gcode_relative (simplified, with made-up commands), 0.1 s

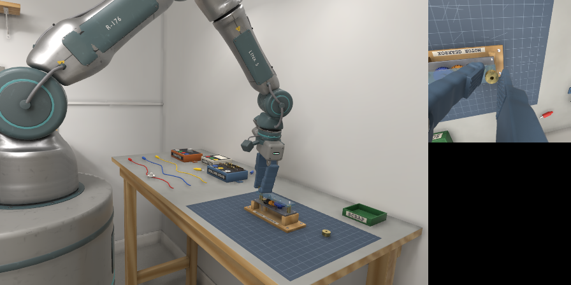R 594 -15 77, 4 17 -98, 30 94 18, 25. Base. Camera 35 -644 344, 52 84 -17, 85 -52 4

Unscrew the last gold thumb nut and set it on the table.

G91 G1 X1.6 Y-1.7 Z0.1 A-0.1 B0.3 C-12.1 S25.2
